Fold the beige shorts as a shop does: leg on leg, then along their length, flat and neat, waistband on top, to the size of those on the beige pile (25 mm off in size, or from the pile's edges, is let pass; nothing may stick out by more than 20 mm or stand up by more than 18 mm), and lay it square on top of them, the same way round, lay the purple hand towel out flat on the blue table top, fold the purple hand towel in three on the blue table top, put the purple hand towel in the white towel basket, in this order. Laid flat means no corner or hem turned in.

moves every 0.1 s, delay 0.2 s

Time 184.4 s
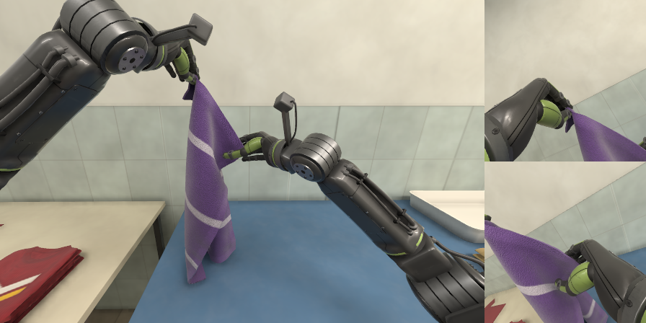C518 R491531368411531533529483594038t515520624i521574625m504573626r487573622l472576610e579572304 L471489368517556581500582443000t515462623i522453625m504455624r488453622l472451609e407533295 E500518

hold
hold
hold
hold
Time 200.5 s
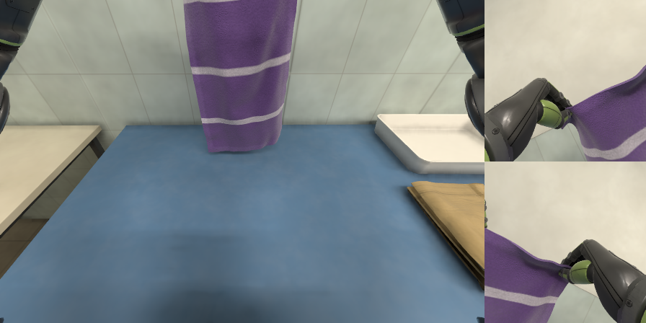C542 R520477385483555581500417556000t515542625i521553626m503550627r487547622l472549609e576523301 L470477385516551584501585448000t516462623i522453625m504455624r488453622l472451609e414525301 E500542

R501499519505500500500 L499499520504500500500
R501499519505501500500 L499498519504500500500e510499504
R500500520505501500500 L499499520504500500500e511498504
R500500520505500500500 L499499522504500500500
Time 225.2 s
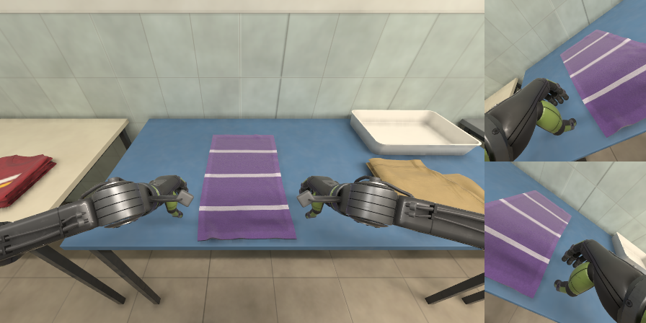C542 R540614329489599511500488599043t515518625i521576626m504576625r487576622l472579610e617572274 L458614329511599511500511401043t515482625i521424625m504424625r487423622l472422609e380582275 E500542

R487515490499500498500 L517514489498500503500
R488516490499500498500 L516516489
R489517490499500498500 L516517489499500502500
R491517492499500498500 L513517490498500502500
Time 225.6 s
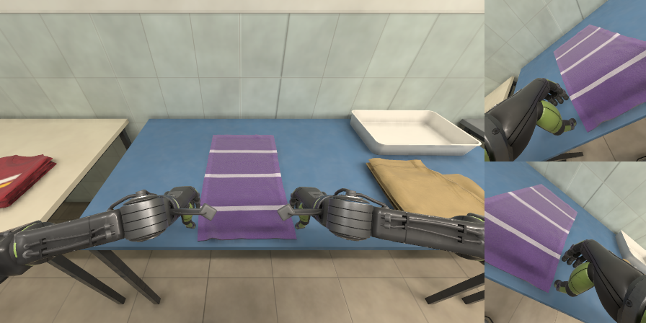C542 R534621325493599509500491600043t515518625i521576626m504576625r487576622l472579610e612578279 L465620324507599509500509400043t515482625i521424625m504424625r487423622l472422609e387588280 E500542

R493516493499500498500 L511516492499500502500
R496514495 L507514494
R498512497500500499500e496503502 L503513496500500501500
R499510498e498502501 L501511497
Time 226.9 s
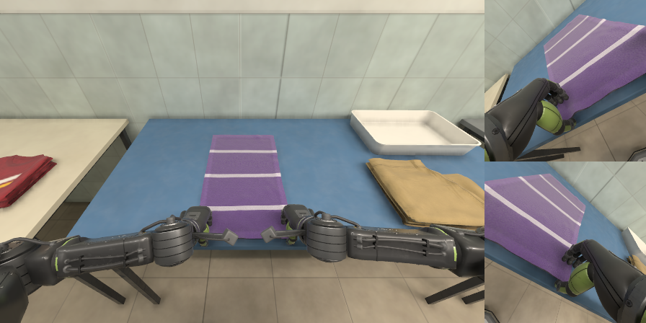C542 R530633322496600507500493600043t515518624i521576626m504576625r487576622l472579610e607584281 L472633320504600507500507400043t515482624i521424625m504424625r487423622l472422609e393595281 E500542

Rt500505500i500494500m500495500r500494500l500497500 Lt500495500i500505500m500504500r500505500l500505500
Rt500505500i500494500m500495500r500494500l500497500 L499501500t500495500i500505500m500504500r500505500l500505500
Rt500505500i500493500m500495500r500494500l500497500 Lt500495500i500505500m500504500r500505500l500505500
Rt500506499i500493499m500495500r500494500l500496500 Lt500495500i500505500m500505500r500505500l500505500
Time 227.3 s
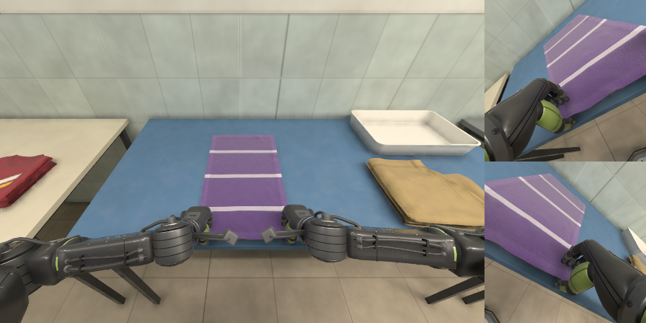C542 R530633322496600507500493600033t515521625i521569626m504570625r487568622l472575610e607584281 L472633320504600507500507400032t515477625i521431625m504429625r487430622l472429609e393595281 E500542

Rt500506499i500493499m500496500r500494500l500496500 Lt499494500i500505500r500505500l500505500
Rt500506500i500494500m500496501r500494499l500495500 Lt499494500i500505500m500505500r500505500l500505500
Ri500495500m500496500r500494499l500495500 Lt500494500i500506500m500505501r500505500l500505500
R500502498499500500500t500504500i500495500m500496500r500494500l500494500 Lt500494499i500506499m500505500r500505500l500505500
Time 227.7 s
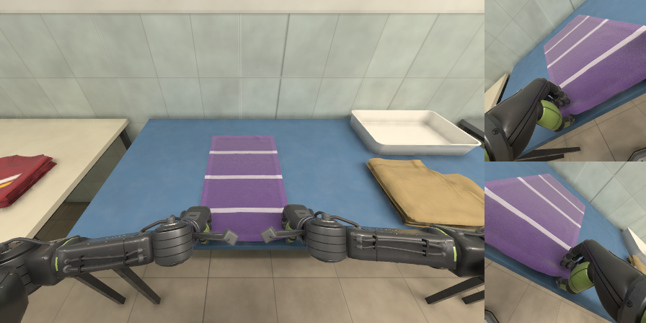C542 R530633322496600508500492600021t515527624i521561625m504564625r487560622l472570610e607584281 L472633320504600507500507400021t515472625i521437626m504434625r487436622l472435609e393595281 E500542

Rt500505500i500493500m500495500l500494500 Lt500494500i500506500m500505500r500505500l500505500
Rt500506500r500495500l500493499 Lt500495500i500506500m500506500r500505500l500505500
Rt500505500i500493499m500496500r500494500l500493499 Lt500495500i500505500r500505500l501505500
Rt500506500i500492498m500495500r500494500l501494500 Lt500494499i500507499m500505500r500506500l501505500
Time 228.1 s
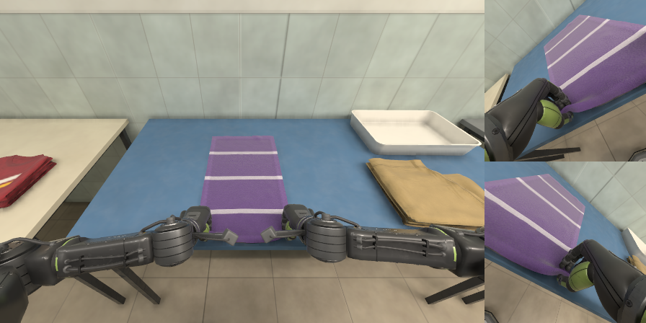C542 R530633322496600508500492600010t515532624i521556626m504558625r487554622l472563610e607584281 L472633320504600508500508400008t515465625i521443626m504440625r487443622l472441609e393595281 E500542

Rt500506499i500492498l501495500 Lt500493499i500507499m500506500r500506500l500505500
Rt500508499i500498499m500495500l500495500 Li500507498r500506500l500505500
Rt500503499m500495500l500495500 Lt500489497m501503499l500504500
Rt501512497i499493498m500498499l500495500 Lt502472489i498515494m501508496
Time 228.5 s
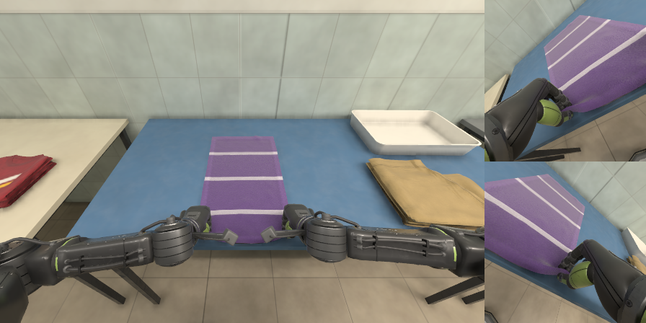C542 R530633322496600508500492600005t515534625i522552626m504555625r487547622l473555609e607584281 L472633320504600508500508400004t515465626i521447626m503444626r487450622l472448609e393595281 E500542

Rt503527490i498483494m500494497 Lt505459479i497523490m501512494
Rt506541479i497476489m500491494 Lt506455474i498526487m501513493
Rt507544476i497474487m500488494 Lt506456475m501511494
Li497526487m501511494
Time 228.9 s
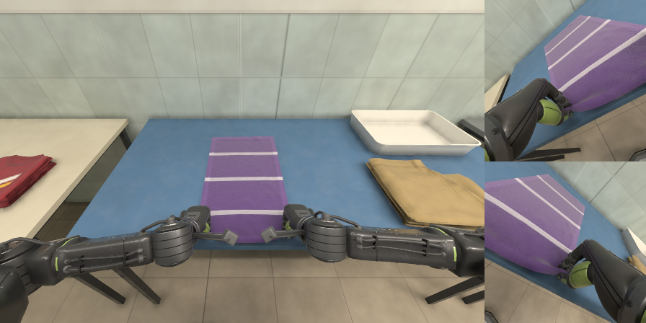C542 R530633322496600508500492600002t514535625i522551626m504554625r487547622l472550609e607584281 L472633320504600508500508400000t515463625i521447626m504447625r487453622l472451609e393595281 E500542

Rt507543476 L500502499
Ri497475487m502490495
R501502499
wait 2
L500502499499500500500
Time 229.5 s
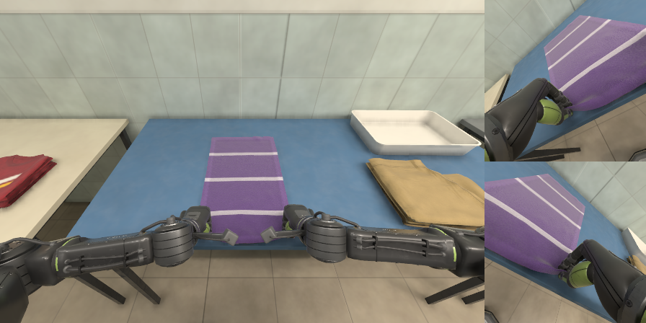C542 R530633322496600508500492600000t514537625i522551626m503553625r487547622l472549609e608584281 L472633320504600508500508400000t516461625i522446627m505447625r487453622l472451609e393595281 E500542

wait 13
R500500499 L500501499
R500499499 L500500500
R500497500499500500500 L500498500
R500495500 L499495500
R500492501 L499492500499500500500
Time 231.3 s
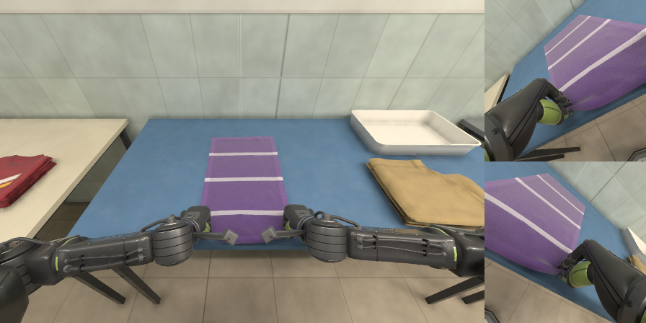C542 R530632322496600507500493600000t514537625i522551626m503553625r487547622l472549609e607584281 L472633320504600507500507400000t516461625i522446627m505447625r487453622l472451609e393595281 E500542

R500490501499500500500 L499490501
R500488501 L500488502499500500500e501492507
R500487502499500500500 L500487503
R500486504498500500500 L500486503498500500500
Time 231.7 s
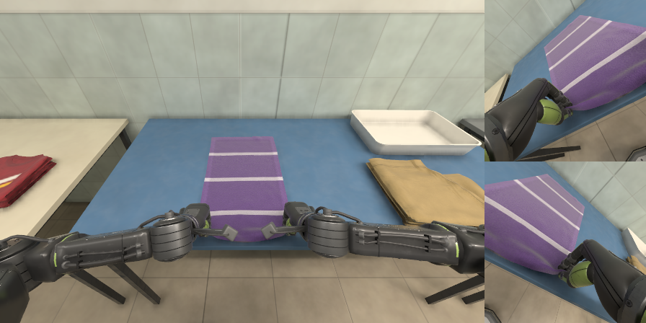C542 R530629322496600506500494600000t514537625i522551626m503553625r487547622l472549609e608582282 L471630321504600506500506400000t516461625i522446627m505447625r487453622l472451609e393593283 E500542

R499485505498500500500 L499485505497500500500
R499484507497500500500 L499483507497500500500t505457475
R500483509496500500500 L499482510497500500500
R500483511496500500500 L499483511497500500500
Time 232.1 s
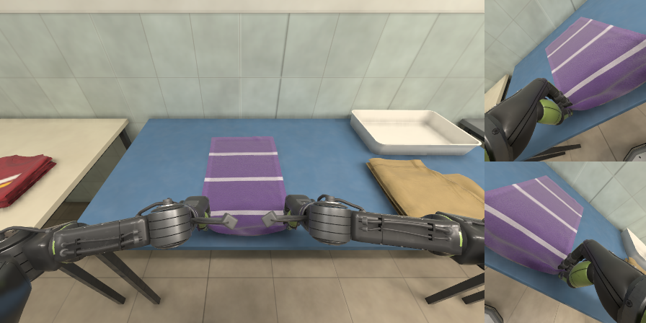C542 R529623324496600503500497600000t514537625i522551626m503553625r487547622l472549609e607579284 L471623323503600503500503400000t516461625i522446627m505447625r487453622l472451609e394590286 E500542

R499483512497500500500 L499483513496500500500
R499483514497500500500 L499483514496500500500
R500484515496500500500 L499484514496500500500
R499484516496500500500e495488509 L499485516496500500500
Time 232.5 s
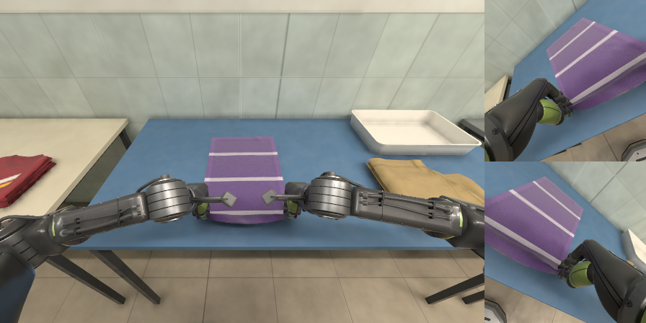C542 R529616329496600497500503600000t514537625i522551626m503553625r487547622l472549609e605575287 L471616328503600497500497400000t516461625i522446627m505447625r487453622l472451609e395586290 E500542

R499485517496500500500e493487510 L499485517497500500500
R500487518496500500500 L499486518497500500500
R500488518497500500500 L499487519496500500500
R500491519497500500500 L499491519496500500500
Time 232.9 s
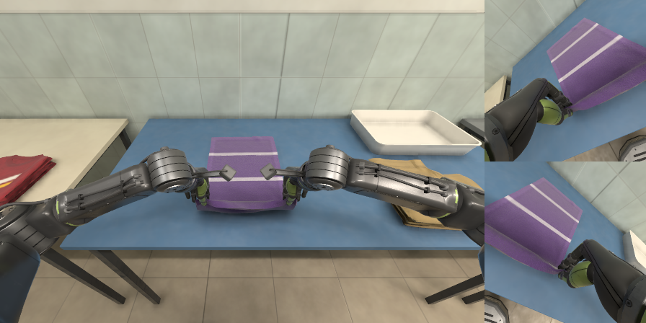C542 R529610337496599491500509600000t514537625i522551626m503553625r487547622l472549609e603570291 L471610335503600491500491400000t516461625i522446627m505447625r487453622l472451609e398581293 E500542

R499494519496500500500 L499494519497500500500
R499497520496500500500 L498496520497500500500
R500497520497500500500 L498498521496500499500e507493507
R501497521497500500500 L499499521496500499500
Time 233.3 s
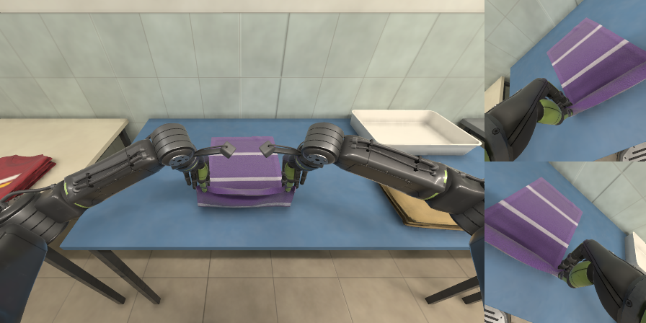C542 R529607345496599485500516599000t514537625i522551626m503553625r487547622l472549609e599568295 L470607344503599485500485401000t516461625i522447627m505447625r487453622l472451609e401579297 E500542

R500498521496500500500 L499498521497500500500
R500499521496500500500 L499498521497500500500
R500499520497500500500 L499499521497500500500
R500500520497500499500 L499500521497500500500
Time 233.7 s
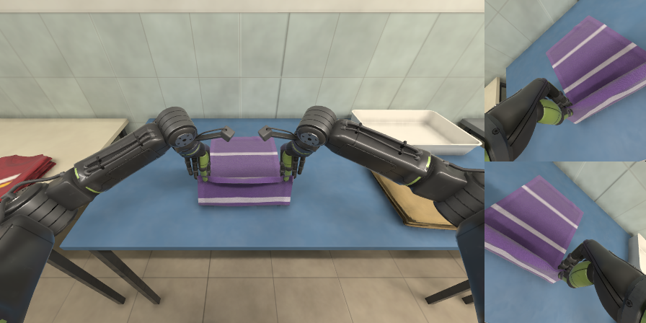C542 R529606354496598478500522598000t514537625i522551626m503553625r487547622l472549609e594567299 L470606353504598479500479402000t516461625i522447627m505447625r487453622l472451609e405576300 E500542

R500502520 L499502520497500500500
R500506520498500500500 L499505520498500500500
R500509520498501500500 L499509520498500500500
R499511519498501500500 L499512519498499500500
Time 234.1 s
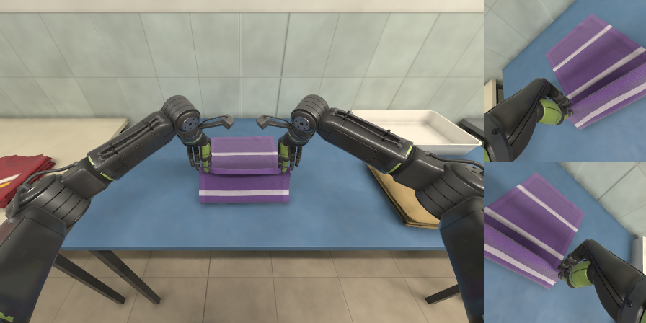C542 R529607363497597474500526597000t514537625i522551626m503553625r487547622l472549609e587567302 L470607362504596474500474404000t516461625i522447627m505448625r487453622l472451609e411575303 E500542

R499512519498500500500 L499513519498499500500
R500513518498500500500 L499513518498500500500
R500513517498500500500 L499513517498500500500
R500513515 L500513515499500500500
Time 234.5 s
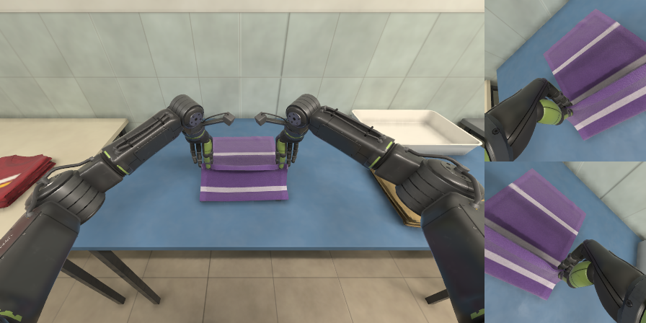C542 R529612372496595470500530595000t514537625i522551626m503553625r487547622l472549609e580568305 L469612371504595470500470405000t516461625i522447627m505448625r487453622l472451609e418575305 E500542

R500513513499500500500 L500513513499500500500
R500513511499500500500 L500513511499500500500
R500512510499500500500 L500512510499500500500
R500511508 L500512508
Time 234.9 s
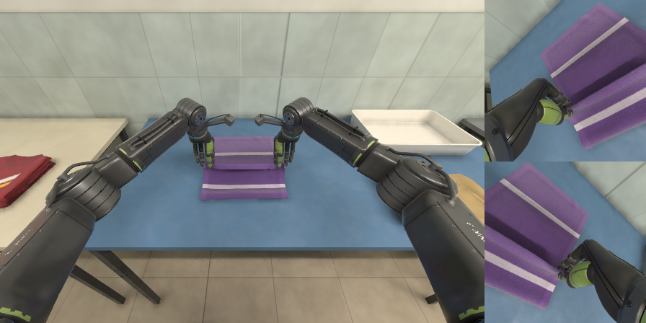C542 R529619379496594467500533594000t514537625i522551626m503553625r487547622l472549609e572569307 L470619378504594467500467406000t516461625i522447627m505448625r487453622l472451609e424575307 E500542

R500510506 L500511507
R500510505 L499510505
R500509503 L499509503
R500507502 L499508502
